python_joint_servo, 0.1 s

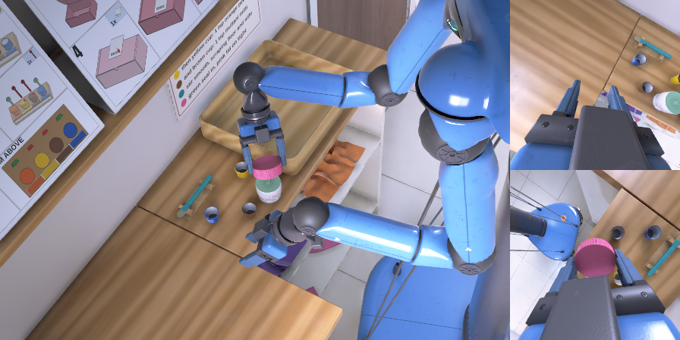R joints -14 17 91 25 -111 -94, 484 -27 121, -17 36 -92, 90 44 0, 71. L joints 0 -17 122 0 -65 0, 471 215 118, 65 0 -76, 0 -100 0, 54. Torso joints 756. Base. Camera 139 1037 1554, 20 -57 -79, -97 -21 -10
right.servo_j([-0.240, 0.296, 1.584, 0.433, -1.936, -1.643])
right.gripper.move(0.071)
left.servo_j([-0.002, -0.298, 2.128, 0.000, -1.127, 0.001])
left.gripper.move(0.054)
torso.move(0.756)
base.move(0.000, 0.000, 0.000)

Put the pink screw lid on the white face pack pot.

right.servo_j([-0.241, 0.306, 1.543, 0.436, -1.927, -1.693])
right.gripper.move(0.061)
left.servo_j([-0.002, -0.298, 2.128, 0.001, -1.127, 0.001])
